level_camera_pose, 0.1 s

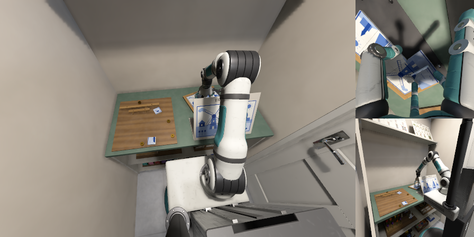R 215 708 656, 11 99 5, -92 12 -37, 95, tips 0 -55 147, 111 -36 131, 33 45 146, -33 45 147, -113 -37 129. Base. Head -8 56. Camera 778, 0 83 56, 100 0 0
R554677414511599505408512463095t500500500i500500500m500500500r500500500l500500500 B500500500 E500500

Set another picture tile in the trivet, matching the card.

R569677417511599505409512460081i501500499m492498499r508498500
